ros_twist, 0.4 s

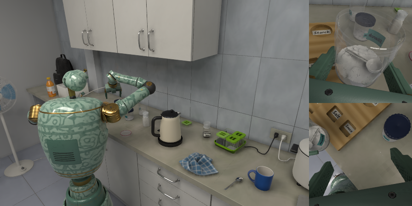R 448 -160 269, 44 16 -88, 35 -94 0, 99. L 489 6 162, 35 -86 -38, -93 -37 -1, 77. Base. Camera -1088 -578 818, 93 5 -37, 5 -100 -3

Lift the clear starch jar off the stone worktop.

right_twist: {linear: {x: 0.000, y: 0.000, z: 0.000}, angular: {x: 0.00, y: 0.00, z: 0.00}}
right_gripper: {position: 0.099}
left_twist: {linear: {x: 0.005, y: 0.084, z: -0.001}, angular: {x: -0.02, y: 0.01, z: 0.29}}
left_gripper: {position: 0.067}
cmd_vel: {linear: {x: 0.000, y: 0.000}, angular: {z: 0.000}}
